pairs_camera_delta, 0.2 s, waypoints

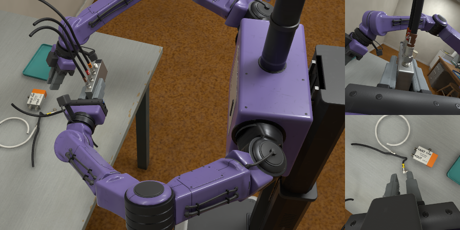R -381 -101 1485, -44 71 55, -47 -70 53, 18. L -209 -82 1264, 15 -77 62, 96 -2 -26, 24. Camera 2049, 4 -63 -78

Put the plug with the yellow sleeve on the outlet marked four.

R: position x=-13 y=+54 z=+59 rotation rx=-1.4 ry=+0.1 rz=+3.1 | L: position x=+0 y=+0 z=+0 rotation rx=-0.1 ry=+0.0 rz=-0.4 grip=-24
